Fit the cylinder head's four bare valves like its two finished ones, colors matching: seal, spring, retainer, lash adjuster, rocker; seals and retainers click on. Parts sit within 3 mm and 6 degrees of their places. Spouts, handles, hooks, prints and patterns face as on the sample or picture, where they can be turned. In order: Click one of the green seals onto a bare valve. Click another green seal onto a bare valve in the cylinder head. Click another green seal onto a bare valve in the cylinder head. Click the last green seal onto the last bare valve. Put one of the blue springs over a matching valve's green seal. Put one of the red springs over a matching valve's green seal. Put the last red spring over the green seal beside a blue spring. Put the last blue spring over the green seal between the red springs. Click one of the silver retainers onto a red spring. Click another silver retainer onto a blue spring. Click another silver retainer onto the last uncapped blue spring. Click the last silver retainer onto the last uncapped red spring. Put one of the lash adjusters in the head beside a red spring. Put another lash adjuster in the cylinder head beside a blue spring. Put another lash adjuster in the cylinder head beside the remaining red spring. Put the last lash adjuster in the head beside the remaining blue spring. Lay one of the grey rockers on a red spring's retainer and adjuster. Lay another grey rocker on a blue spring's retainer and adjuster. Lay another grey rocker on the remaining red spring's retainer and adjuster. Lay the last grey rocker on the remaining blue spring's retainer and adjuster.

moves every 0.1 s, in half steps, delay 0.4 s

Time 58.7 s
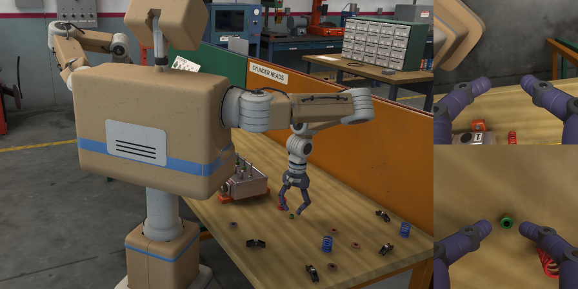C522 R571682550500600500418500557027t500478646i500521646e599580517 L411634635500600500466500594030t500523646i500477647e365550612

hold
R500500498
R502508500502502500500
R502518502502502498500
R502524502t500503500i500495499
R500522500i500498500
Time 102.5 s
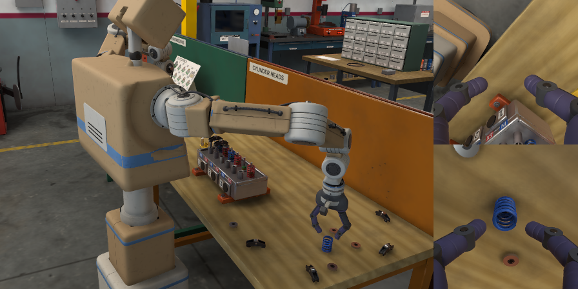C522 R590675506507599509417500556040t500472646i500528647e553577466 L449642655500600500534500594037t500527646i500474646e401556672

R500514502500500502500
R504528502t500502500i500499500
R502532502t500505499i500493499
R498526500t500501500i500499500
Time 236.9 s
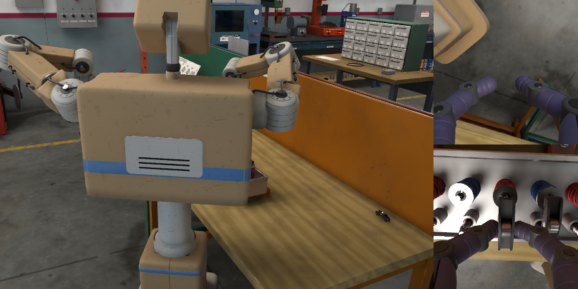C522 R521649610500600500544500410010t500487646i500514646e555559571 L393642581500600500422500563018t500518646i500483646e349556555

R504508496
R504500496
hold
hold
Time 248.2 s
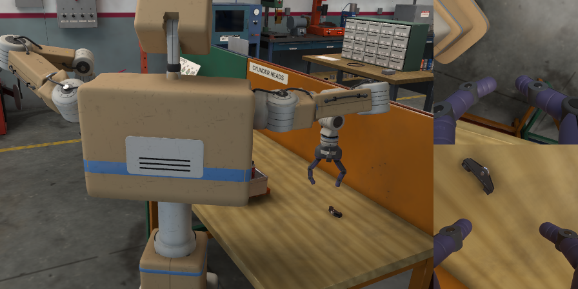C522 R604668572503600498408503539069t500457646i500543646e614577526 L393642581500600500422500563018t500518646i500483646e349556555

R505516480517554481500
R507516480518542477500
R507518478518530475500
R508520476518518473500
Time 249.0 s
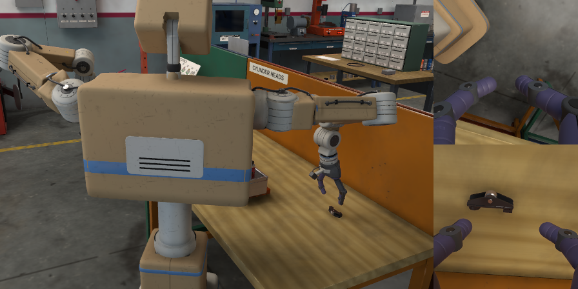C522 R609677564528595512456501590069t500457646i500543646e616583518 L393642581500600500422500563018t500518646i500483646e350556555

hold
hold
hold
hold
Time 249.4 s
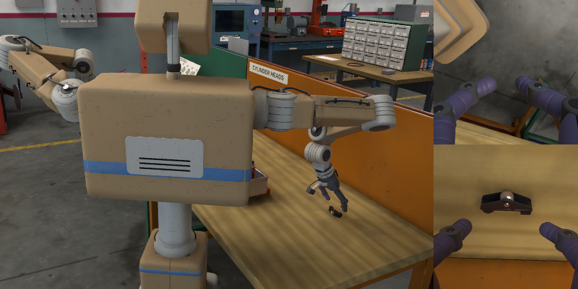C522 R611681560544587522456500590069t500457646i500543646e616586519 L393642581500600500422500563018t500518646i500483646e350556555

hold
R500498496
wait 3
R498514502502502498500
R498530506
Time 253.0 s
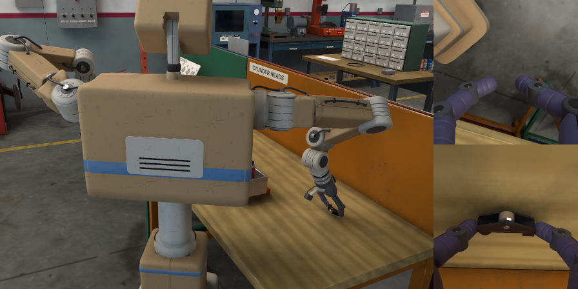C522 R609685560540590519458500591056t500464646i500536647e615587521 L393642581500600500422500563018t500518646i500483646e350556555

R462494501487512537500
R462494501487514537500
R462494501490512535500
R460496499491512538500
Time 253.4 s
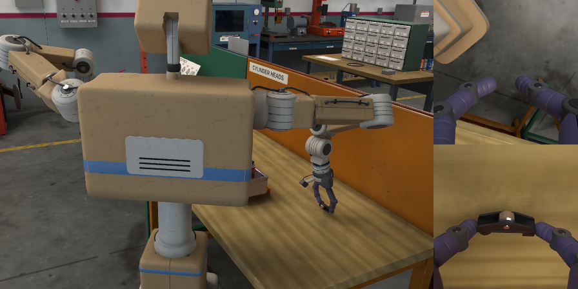C522 R600682561517598506467500594056t500464646i500536647e616584520 L393642581500600500422500563018t500518646i500483646e350556555

R460498499493512538500
R462498499493512538500
R462498499493512538500
R462500499493514538500
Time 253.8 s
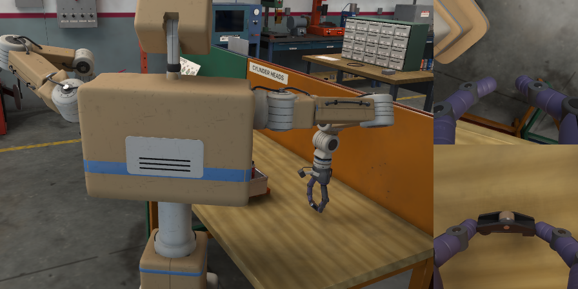C522 R591682561490599498476500597056t500464646i500536647e616584520 L393642581500600500422500563018t500518646i500483646e350556555

R462502499495514538500
R462504499497512538500
R462504497497512538500
R460506497497512538500
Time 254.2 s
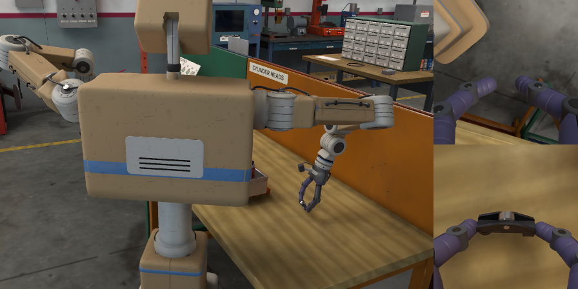C522 R582682561463593495485500599056t500464646i500536647e615586520 L393642581500600500422500563018t500518646i500483646e350556555

R460508497499512538500
R460510497501514538500
R462510497502514536500
R466510498502512532500
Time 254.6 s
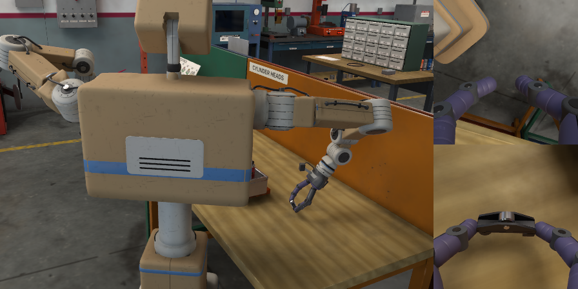C522 R573683562438578497495500600056t500464646i500536647e615590521 L393642581500600500422500563018t500518646i500483646e350556555

R472510498502508526500
R482504497501506516500
R492500497
hold
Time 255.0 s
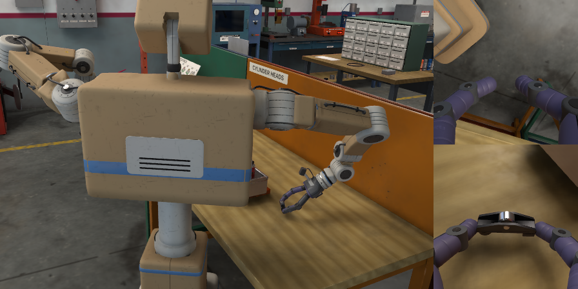C522 R565685562419558504504500600056t500464646i500536647e613598521 L393642581500600500422500563018t500518646i500483646e349556555

hold
R500502500502500502500
R500508500502500506500
R498512498
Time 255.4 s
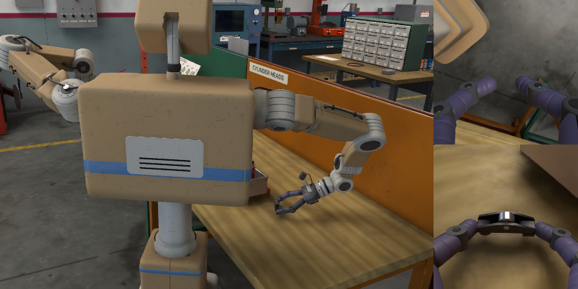C522 R561686562414550507508500600056t500464646i500536647e612601521 L393642581500600500422500563018t500518646i500483646e350556555

R498512498500500502500
R498506498
hold
hold
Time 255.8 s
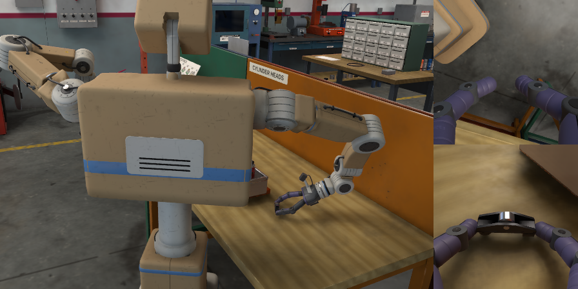C522 R561688562412548507508500600056t500464646i500536647e611603522 L393642581500600500422500563018t500518646i500483646e350556555

R498498498
hold
hold
hold
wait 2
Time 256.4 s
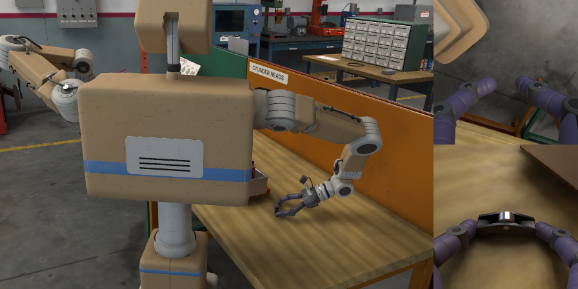C522 R561689562412547507508500600056t500464646i500536647e611604523 L393642581500600500422500563018t500518646i500483646e350556555

hold
hold
Rt500504499i500493499
Rt500501500i500498500
Rt500499500i500501500
Rt500497500i500504500
Rt500495500i500505500
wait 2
Rt500498500i500503500
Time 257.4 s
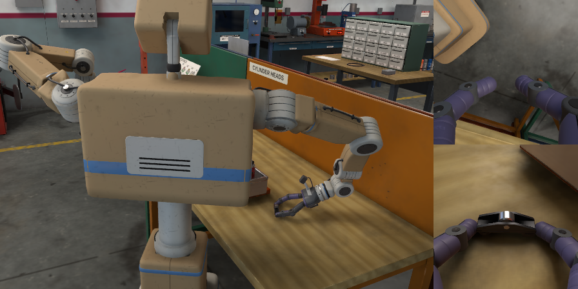C522 R561689562412547507508500600058t500463646i500538647e611604523 L393642581500600500422500563018t500518646i500483646e350556555

R500492498t500498500
R498470498500498498500
R498452500500494496500t500507500i500493500
R496458502499478486500t500512500i500488500
R494470502500464476500t500512500
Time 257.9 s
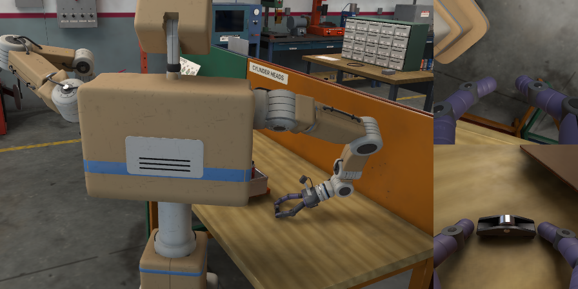C522 R561689562412547507508500600066t500459646i500541647e611604522 L393642581500600500422500563018t500518646i500483646e350556555

R494478504502456470500t500512500i500488500
R494484502504456470500t500511500i500488500
R494486502506454470500t500503499i500495499
R494488500510454471500t500506498i500491497
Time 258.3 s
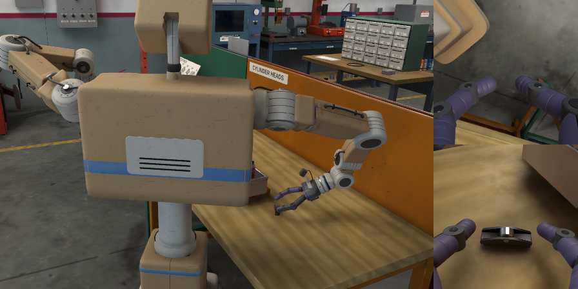C522 R561682562416554498497500600053t500466646i500535647e612596526 L393642581500600500422500563018t500518646i500483646e350556555

R494490500512454471500t500502499i500498499
R494492502512456473500t500506499i500493499
R494492502516456475500t500500501i500499501e475470544
R494492500518458477500t500501500i500498500
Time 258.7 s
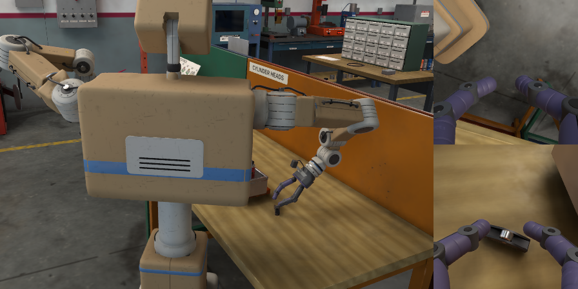C522 R561679562433571476466499594032t500476646i500525646e609590537 L393642581500600500422500563018t500518646i500483646e350556555

R494494498520458477500t500498501i500502501
R494494498521458479500i500501501
R492496497523456482500
R494498496523458482500
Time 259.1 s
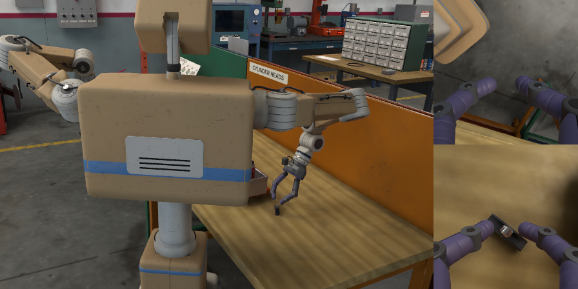C522 R560679562458585467438499578023t500480645i500520646e604584545 L393642581500600500422500563018t500518646i500483646e350556555

R494498496525458484500
R496498496527458488500
R496502496527456490500
R496504496527458492500
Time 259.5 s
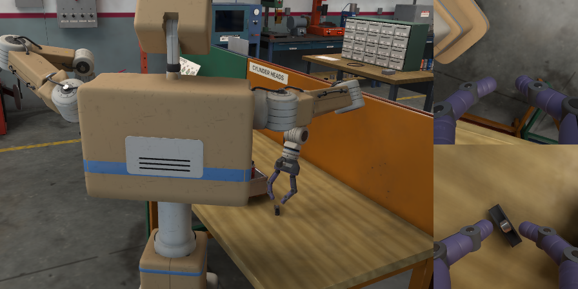C522 R560678562482594472416500554026t500479646i500521647e601580549 L393642581500600500422500563018t500518646i500483646e349556555

R496504494524464496500e500496502
R498502496520472497500
R500500496512484499500
hold
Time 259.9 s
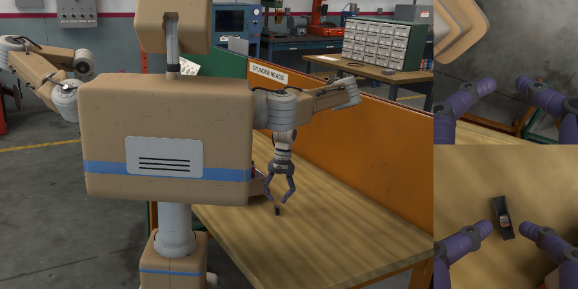C522 R559679563498599489403500524026t500479646i500521647e600580550 L393642581500600500422500563018t500518646i500483646e349556555

hold
R500502498
R502514498500498500500e502522496
R504526496e504532494
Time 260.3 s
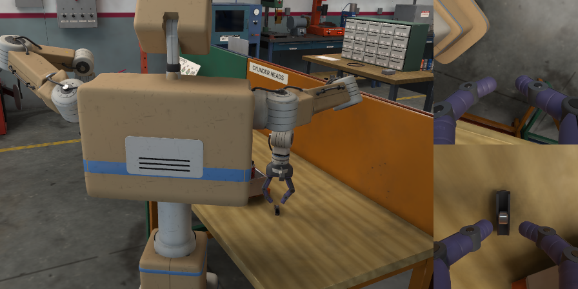C522 R559680562500600500400500508026t500479646i500521647e601579549 L393642581500600500422500563018t500518646i500483646e349556555

R504530496500498500500t500503499i500494498e500528498
R502526498t500503500i500497500e500522500
R500512500t500504499i500493498
Rt500501501i500500501
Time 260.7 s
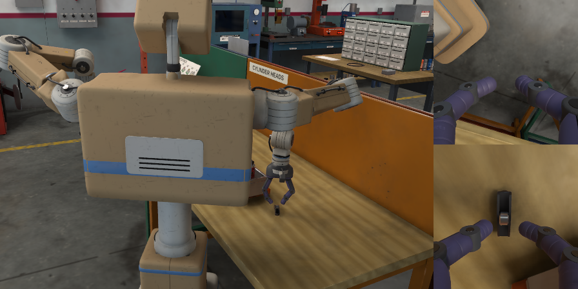C522 R559682562500600500400500507026t500479646i500521647e602583548 L393642581500600500422500563018t500518646i500483646e350556555

Rt500503499i500494498
Rt500503501i500498501
Rt500504501i500497501
Rt500498501i500502501
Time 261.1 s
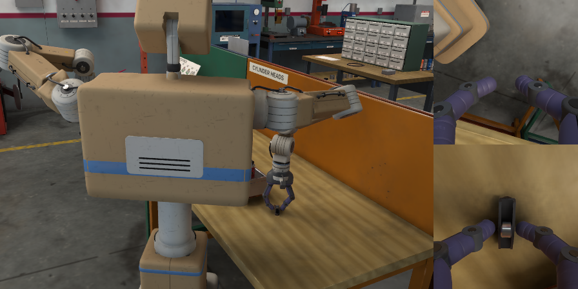C522 R560687562500600500400500506018t500482645i500516646e601586548 L393642581500600500422500563018t500518646i500483646e349556555

Rt500503498i500495498
Rt500507496i500487494
Rt500515494i500480491
Rt500513495i500482492
Ri500483493
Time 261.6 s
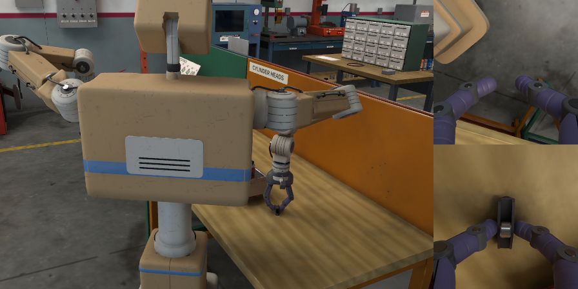C522 R560687562500600500400500506015t500483646i500515647e601586548 L393642581500600500422500563018t500518646i500483646e349556555

hold
hold
R498468498
R498438500500502500500
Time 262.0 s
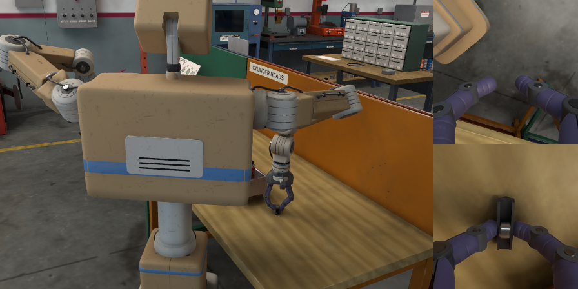C522 R560687562500600500400500506011t500486645i500513645e601586548 L393642581500600500422500563018t500518646i500483646e349556555

R494412506500504500500
R487400513500508500500
R480394525498512500500
R474398534498518500500e471418518
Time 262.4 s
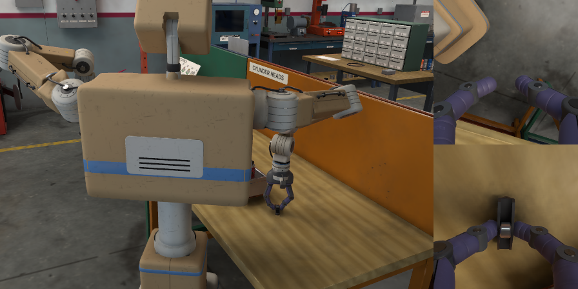C522 R560683562500600500400500506011t500486645i500513645e602582547 L393642581500600500422500563018t500518646i500483646e349556555

R465404546498524500500e458416525
R458414555498528500500e448422529
R450426563500532500500e438432532
R445436571500536500500e433450536
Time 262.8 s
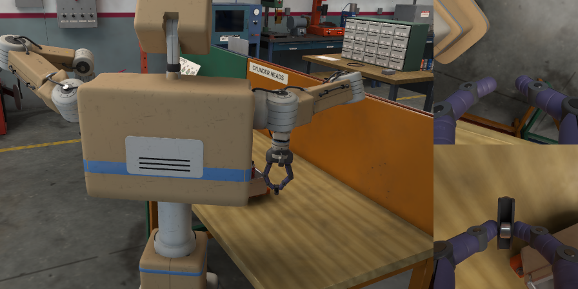C522 R557662567500600500401500513011t500486645i500513645e600568548 L393642581500600500422500563018t500518646i500483646e350556555

R443448574500540500500e427470541
R439458580500542500500e421480545
R437474580500542502500e413482540
R436484582502544502500e405490540
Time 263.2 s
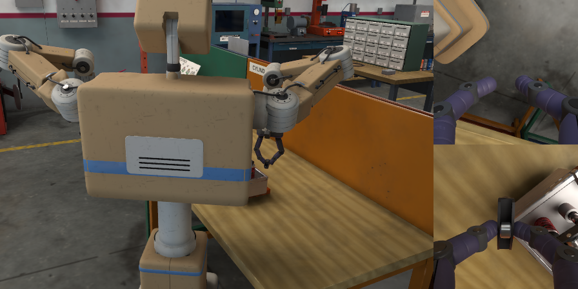C522 R547645579500600500406500535011t500486645i500513645e588553555 L393642581500600500422500563018t500518646i500483646e350556555

R436494586502544500500
R436506584502544500500
R438524582502542500500
R445540577502540500500
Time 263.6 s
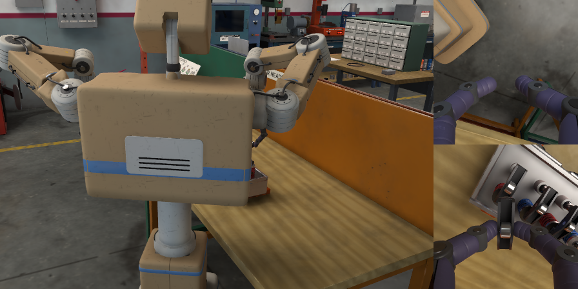C522 R534637597500600498422501563011t500486645i500513645e569549564 L393642581500600500422500563018t500518646i500483646e350556555

R462552554504530498500
R480552529504516498500
R495532512504506500500
R502510502
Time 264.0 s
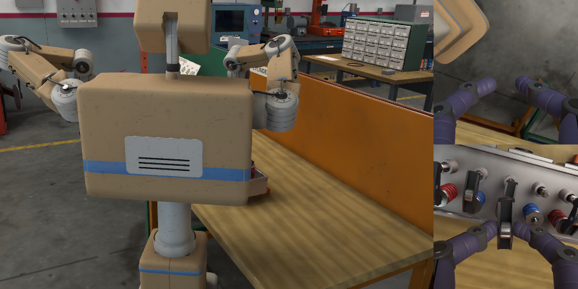C522 R519640616499600498446501584011t500486645i500513645e545558572 L393642581500600500422500563018t500518646i500483646e349556555

R504500496
hold
hold
hold
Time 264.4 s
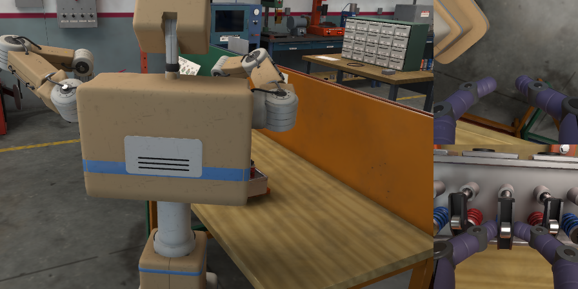C522 R515649622500600500456500590011t500486645i500513646e538565573 L393642581500600500422500563018t500518646i500483646e350556555

R506498494
hold
R506496494
hold
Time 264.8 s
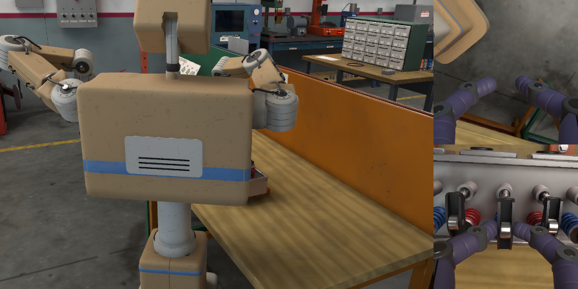C522 R515649622500600500456500590011t500486645i500513646e539565574 L393642581500600500422500563018t500518646i500483646e349556555

hold
hold
R500504494500502502500
R499510492500502504500
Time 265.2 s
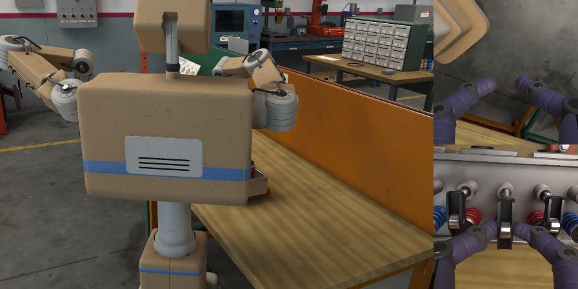C522 R516649622500600500456500590011t500486645i500513646e540565574 L393642581500600500422500563018t500518646i500483646e349556555

R500512494
R502512494500500502500
R502508494
hold
hold
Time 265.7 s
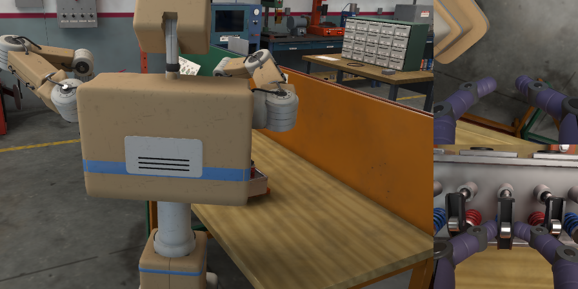C522 R515651622498600500456499590011t500486645i500513646e541566574 L393642581500600500422500563018t500518646i500483646e349556555

Rt500506498i500491497
Rt500499500i500499500
Rt500498500i500502500
Rt500497500i500503500
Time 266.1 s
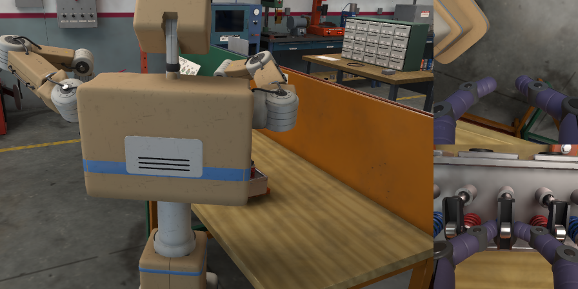C522 R515652622498600500456499590012t500485645i500513646e541567574 L393642581500600500422500563018t500518646i500483646e349556555

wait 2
R504484494i500502500
R509460493t500499500
R525444480t500488501i500513501
R553442459t500487501i500513501
